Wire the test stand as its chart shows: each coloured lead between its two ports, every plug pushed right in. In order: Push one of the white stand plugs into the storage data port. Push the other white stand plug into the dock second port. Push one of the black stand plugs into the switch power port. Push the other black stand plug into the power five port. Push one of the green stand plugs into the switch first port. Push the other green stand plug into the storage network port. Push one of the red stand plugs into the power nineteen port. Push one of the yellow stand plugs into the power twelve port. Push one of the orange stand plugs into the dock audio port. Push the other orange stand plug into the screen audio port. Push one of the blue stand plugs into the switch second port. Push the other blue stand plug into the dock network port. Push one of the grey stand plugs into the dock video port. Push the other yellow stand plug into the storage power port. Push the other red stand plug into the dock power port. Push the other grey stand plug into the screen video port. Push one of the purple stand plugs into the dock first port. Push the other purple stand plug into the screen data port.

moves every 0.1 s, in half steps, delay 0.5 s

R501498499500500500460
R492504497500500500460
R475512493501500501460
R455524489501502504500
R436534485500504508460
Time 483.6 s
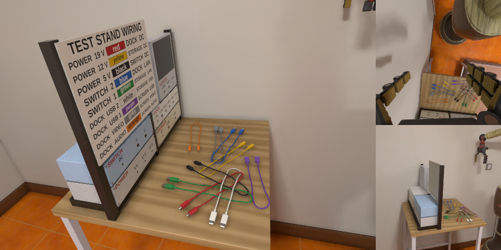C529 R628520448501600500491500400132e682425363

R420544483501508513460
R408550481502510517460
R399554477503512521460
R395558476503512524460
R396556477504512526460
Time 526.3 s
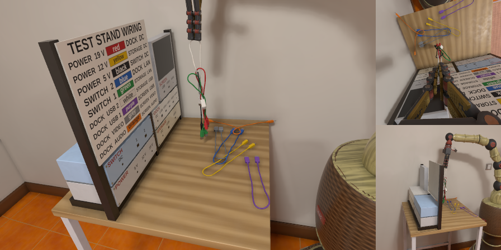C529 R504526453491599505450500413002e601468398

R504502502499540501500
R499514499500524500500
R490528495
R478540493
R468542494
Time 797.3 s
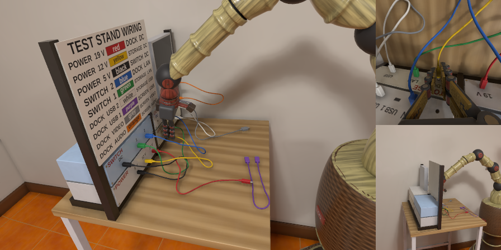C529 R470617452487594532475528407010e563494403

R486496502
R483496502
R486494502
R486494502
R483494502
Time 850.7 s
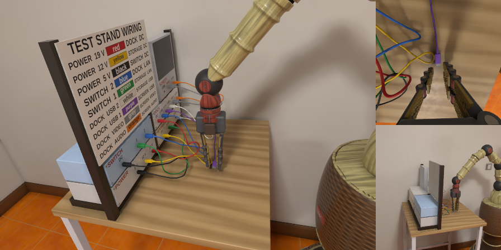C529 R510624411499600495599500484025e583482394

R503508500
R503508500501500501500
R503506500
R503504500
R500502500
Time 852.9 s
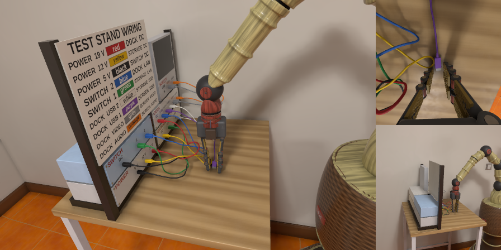C529 R510629413499600495599500485025e581484396

R502496514483500502500
R501496510481500503500
hold
hold
R503496497
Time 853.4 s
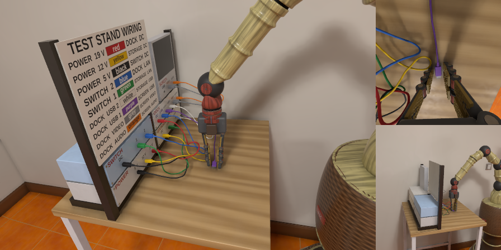C529 R511629419499600492599500485025e581485400

hold
hold
hold
R501498501
R503498503500500500475
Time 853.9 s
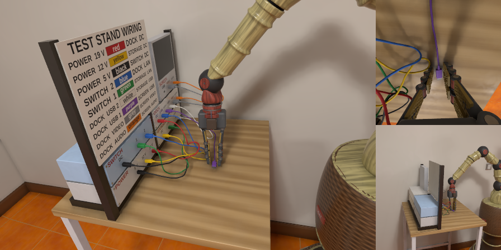C529 R511629420497598482599500484025e581486403

hold
hold
R501496499
hold
hold
hold
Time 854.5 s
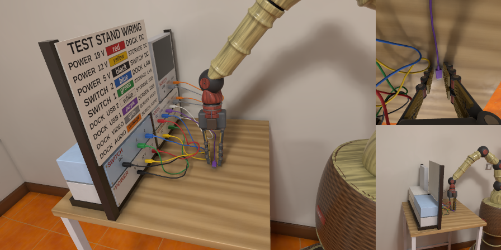C529 R511629421497598482599500484025e581486403

hold
hold
hold
R506480500
R511462501
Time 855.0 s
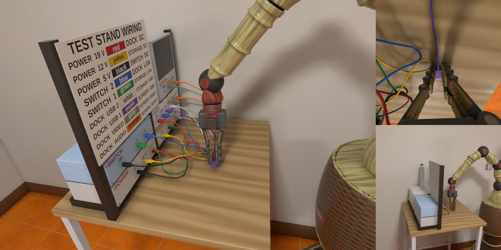C529 R511629421497598482599500484015e581486403

R527442503
R543432510
R544416528499510501500
R533406549499524501500
R515402565499544501500
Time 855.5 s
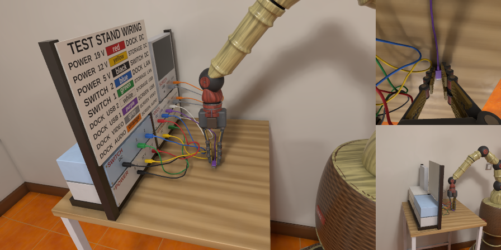C529 R512625421497598482599500484015e584484402

R502408571499558501500
R493414568500564503500
R492422563503566503500
R488428559503566503500
R478434557503566503500
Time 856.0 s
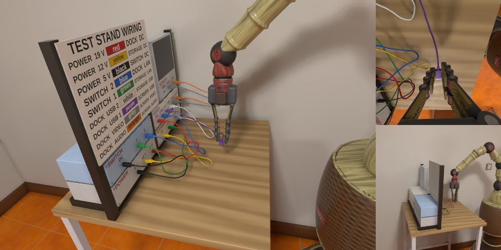C529 R520607428493598482596502473015e597476400

R464446556503566503500
R453458555504566502500
R440468553505566503500
R432476553505566503500
R426478552505564503500
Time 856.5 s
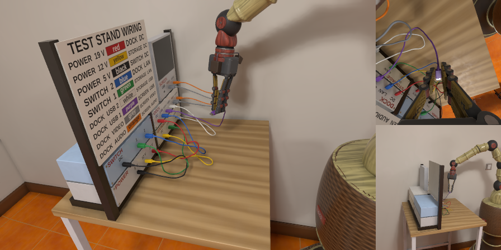C529 R517585446481598492561505421015e607470399

R422480554505562503500
R424484549505554503500
R428490543504544502500
R437498532504528502500
R446504521501512501500
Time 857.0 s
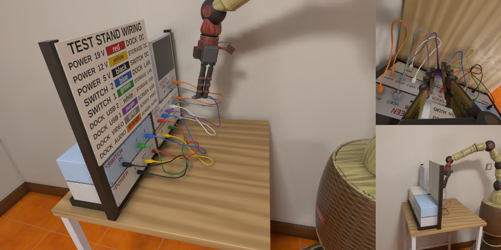C529 R501578461480598507506509401015e598473403

R462506512501504501500
R474504507
R489500502
hold
hold
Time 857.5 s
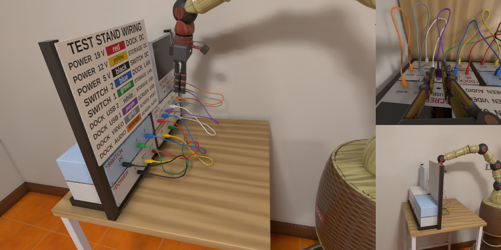C529 R483577472484597516474511404015e583481410

hold
hold
R499496499496498501500
R496494501486498502500
R493494504479496503500
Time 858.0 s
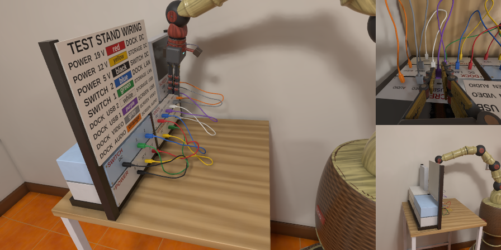C529 R479578473483597517473512404015e580483411

R491494505480496505500
R491496502486498505500
R494494500493500501500
R493496498
R493496498
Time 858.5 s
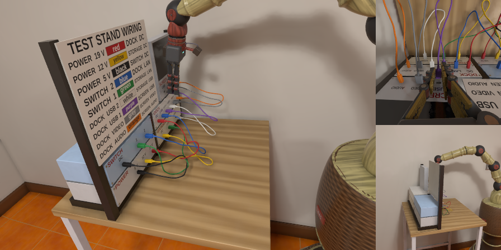C529 R478577474482598508474503403015e578485415

R492496500
R489496502
R486496502
R481496503
R477496504
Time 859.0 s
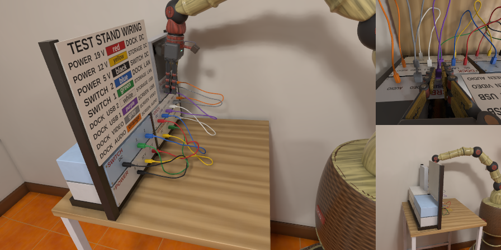C529 R476577474481598501475496403015e576488418

R479496503
R484494503
R484494503503500506500
R481494503
R480494505
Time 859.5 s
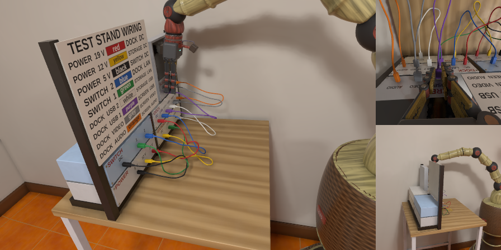C529 R475577475482598501475496403015e573490419

R477494504
R476494506
R500498500500500500500
hold
hold
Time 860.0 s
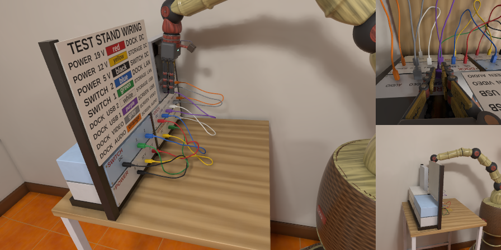C529 R474577475484599500475496403015e572492420

hold
hold
R499496499
hold
R501496499
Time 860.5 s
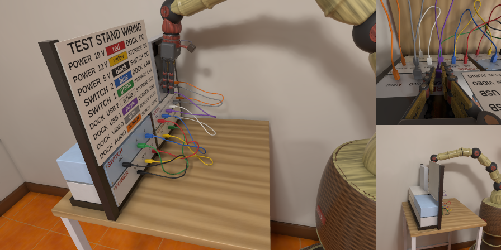C529 R474577475483599501475496403015e573491419

hold
hold
hold
R501496499500500500510
hold
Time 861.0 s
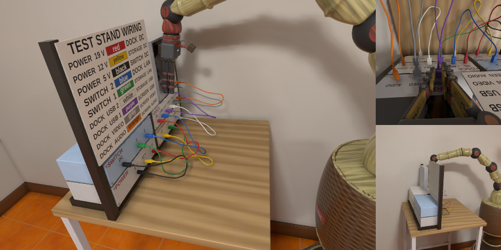C529 R474577475483599500475496403015e573490419

hold
hold
hold
hold
R502496496500500500505
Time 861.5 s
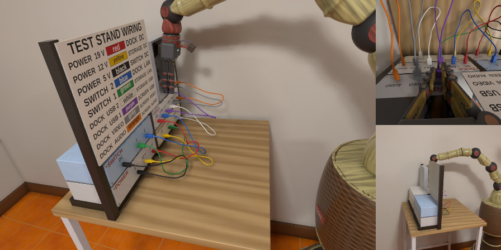C529 R474577475484599500475496403015e573490419

R509486495
R520470493
R540458488501500501500
R562458482503502503500
R585466475504502502500
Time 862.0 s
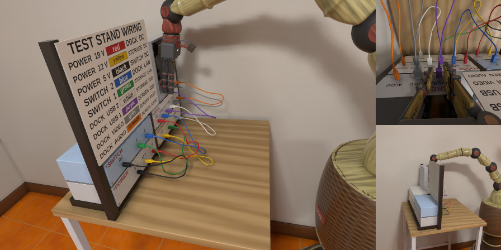C529 R474577475483599500475496403028e573490419

R601474472504502502500
R607482469503502503500
R605480468503502503500
R597480470504502502500
R586478474503502500500
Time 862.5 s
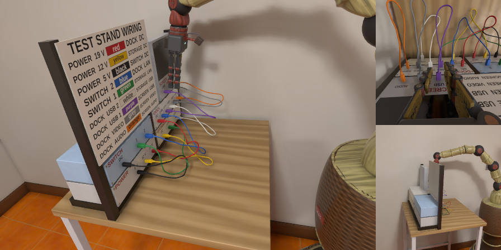C529 R486569472482598502475497403030e585481413

R572480479
R559482482500500500500
R546486486
R533488489
R520490493
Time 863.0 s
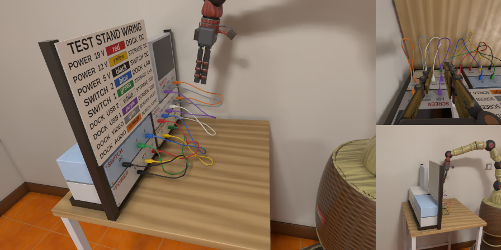C529 R511565465478597506473500404030e607469400

hold
hold
hold
hold
hold
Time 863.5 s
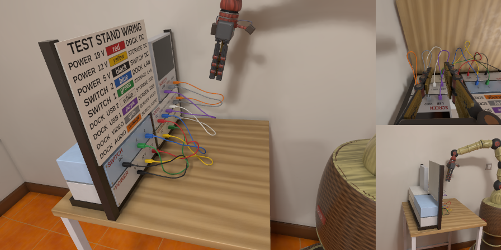C529 R522562461478597506473500404030e616466395

R503496497
R503496497
R503496497
hold
hold
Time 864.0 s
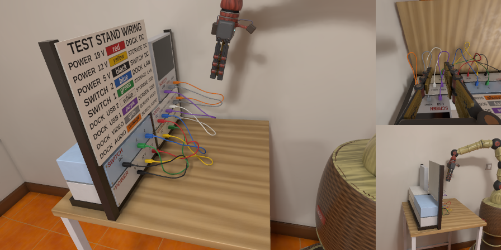C529 R522562461478597506473500404030e616466395

hold
hold
hold
hold
hold
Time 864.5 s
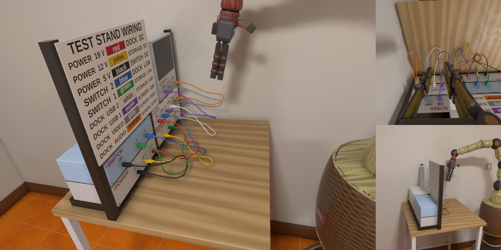C529 R522562461478597506473500404030e616466395

done
